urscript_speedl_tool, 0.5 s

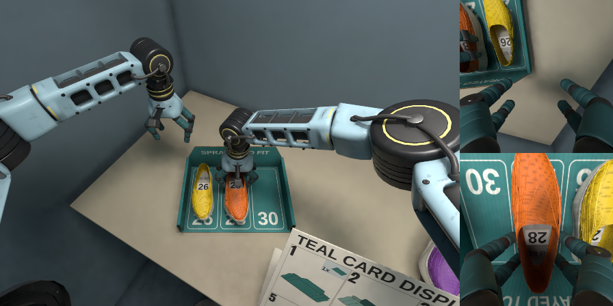R 20 577 348, 0 100 0, -100 0 -1, 55, tips 19 -34 130, 19 37 131, -19 32 131, -19 -28 131. L -160 463 432, 0 100 0, -99 0 12, 68, tips 19 42 130, 19 -42 131, -19 -42 131, -19 42 131. Base. Head 9 52. Camera 644, 0 79 61, 100 0 0

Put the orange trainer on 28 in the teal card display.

speedl(in_tool([0.000, 0.000, 0.010, 0.00, 0.00, 0.00]), a=5) # right
rq_move(164) # right
set_thumb([0.000, -0.012, 0.005]) # right
set_index([0.000, 0.017, 0.008]) # right
set_middle([0.000, 0.015, 0.008]) # right
set_ring([0.000, -0.014, 0.008]) # right
speedl(in_tool([0.000, 0.000, 0.000, 0.00, 0.00, 0.00]), a=5) # left
rq_move(100) # left
set_thumb([0.000, 0.000, 0.000]) # left
set_index([0.000, 0.000, 0.000]) # left
set_middle([0.000, 0.000, 0.000]) # left
set_ring([0.000, 0.000, 0.000]) # left
set_base([0.000, 0.000, 0.000])
set_head([0.00, 0.00])
